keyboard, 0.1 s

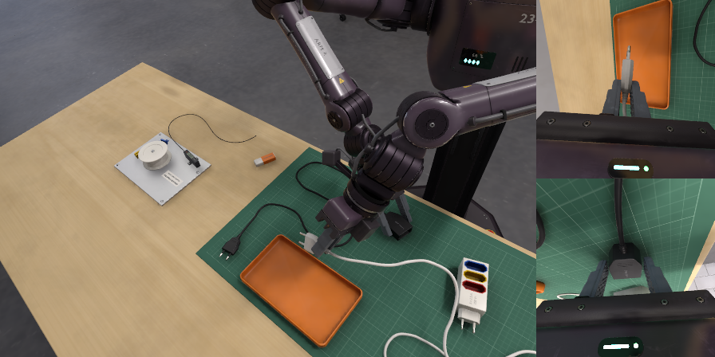R 187 713 458, 30 82 -49, 85 0 53, 49. L 13 575 331, -53 83 -15, 67 52 53, 12. Base. Camera 1584, -11 74 66, 99 15 0

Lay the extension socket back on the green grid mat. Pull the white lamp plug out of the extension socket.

R> z16 L> a1 f1 w1 x12
